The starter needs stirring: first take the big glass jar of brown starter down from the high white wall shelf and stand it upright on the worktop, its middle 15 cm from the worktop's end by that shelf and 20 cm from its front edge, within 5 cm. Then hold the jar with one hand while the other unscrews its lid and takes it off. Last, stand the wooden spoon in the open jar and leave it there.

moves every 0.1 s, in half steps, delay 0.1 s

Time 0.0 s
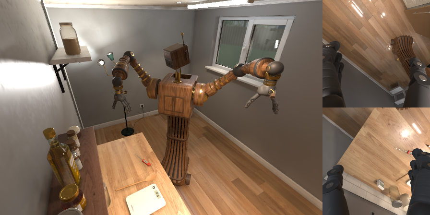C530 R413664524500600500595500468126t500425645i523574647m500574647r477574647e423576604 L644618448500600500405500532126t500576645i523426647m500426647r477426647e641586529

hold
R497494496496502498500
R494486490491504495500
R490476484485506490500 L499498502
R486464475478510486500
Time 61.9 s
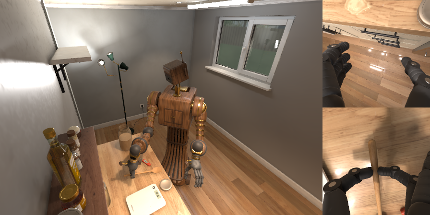C530 R440750433479597493467500595007t500485629i523594636m500510630r477590638e467720518 L547740414481581444444538574100t500560645i523442647m500442647r477442647e580753504

L502500501
hold
R500488500
R501474498499500502500
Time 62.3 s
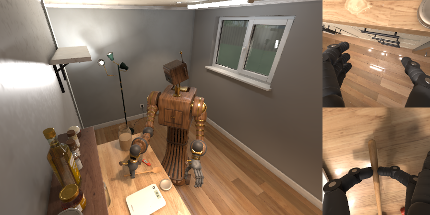C530 R440750433479597493467500595007t500485629i523594636m500510630r477590638e467720518 L547740414481581444444538574100t500560645i523442647m500442647r477442647e581753504

R497462496497500505500
R497454494498498508500
R495442493497498510500
R496434491496496512500
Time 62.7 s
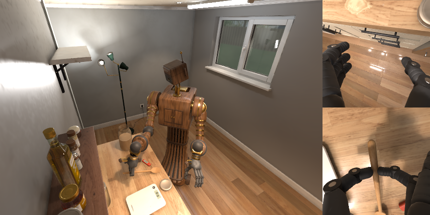C530 R439741432474596491466500594006t500485629i523594636m500510630r477590638e467717516 L547740414481581444444538574100t500560645i523442647m500442647r477442647e581753504

R494424490495494513500
R490414488494490515500
R490406488492486516500
R492404489491484518500
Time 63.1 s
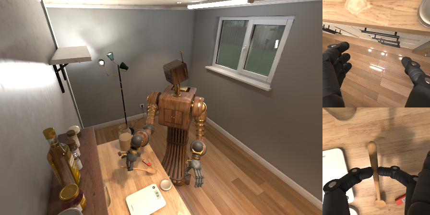C530 R437724429465593485461500592006t500485629i523594636m500509630r477590638e468710514 L547740414481581444444538574100t500560645i523442647m500442647r477442647e581753504

R493402492491480518500
R492404494492478516500
R491406495492476516500
R492408498490474515500
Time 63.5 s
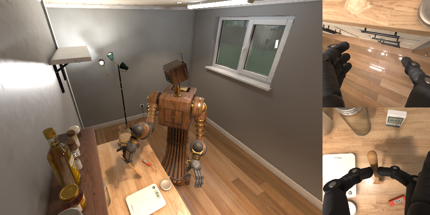C530 R435703427457586473447500585006t500485629i523594636m500509630r477590638e469703512 L547741414481581444444538574100t500560645i523442647m500442647r477442647e581753504

R495414502489472512500
R497420501490472511500
R497424501491472509500
R498424504491472509500
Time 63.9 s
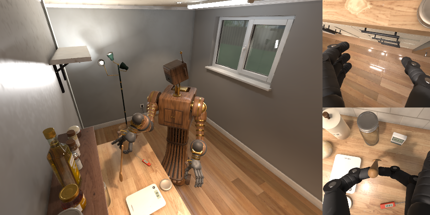C530 R434684427457580458430500572006t500485629i523594636m500509630r477590638e468699511 L547740414481581444444538574100t500560645i523442647m500442647r477442647e581753504

R497426505491470509500
R498430508489470508500
R496432512490472506500
R495434513491472504500
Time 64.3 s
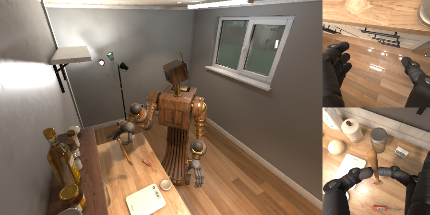C530 R434668427463573443416500554006t500485629i523594636m500509630r477590638e465695511 L547740414481581444444538574100t500560645i523442647m500442647r477442647e581753504

R495432513488470505500
R495434513488470505500
R496436516489472503500
R494436520489472503500
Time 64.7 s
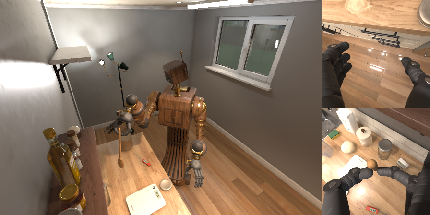C530 R433654430474567431406500534006t500485629i523594636m500509630r477590638e459690511 L547740414481581444444538574100t500560645i523442647m500442647r477442647e581753504

R493436521487470502500
R492436523488470501500
R490438528488470501500
R488440532487470500500
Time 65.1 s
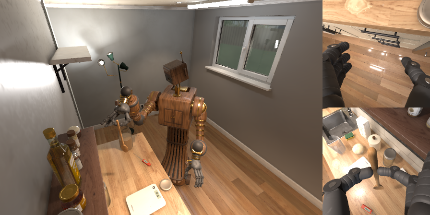C530 R432640434490561421401500513006t500485629i523594636m500509630r477590638e450684513 L547740414481581444444538574100t500560645i523442647m500442647r477442647e581753504

R486442536487472500500i500501499m500498500
R483446541487472500500
R482450547488470498500
R480454552488470496500
